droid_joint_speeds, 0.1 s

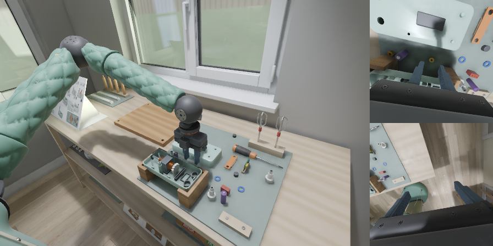R joints -3 118 22 115 -57 93 -148, 564 -478 317, 0 0 -100, 0 -100 0, 110. L joints 118 29 -113 118 108 -71 87, 623 3 76, 0 0 -100, 9 -100 0, 36. Torso joints 452. Base. Camera 263 -335 553, 60 59 -54, 67 -74 -7

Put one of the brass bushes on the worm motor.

[-0.01, 0.00, 0.00, 0.00, 0.00, 0.00, 0.00, 0.00, -0.06, -0.02, -0.03, 0.00, -0.06, 0.03, 0.03, 0.73, -0.001, 0.000, 0.000, 0.00]
